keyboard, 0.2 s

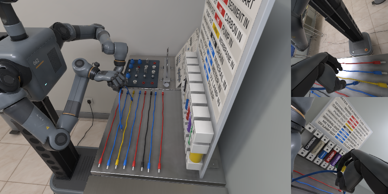R -133 555 686, 55 82 -19, 77 -58 -27, 0, tips 17 36 108, 24 51 109, 6 45 63, -14 43 56. L -157 658 830, 41 91 -6, 78 -32 54, 29, tips 17 -24 123, 26 -69 125, 6 -70 125, -15 -70 121. Base. Camera 791, -2 67 74, 100 3 0

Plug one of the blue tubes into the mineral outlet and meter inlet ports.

R> a2 f9 s20 e1 L> a1 f8 s12 x1
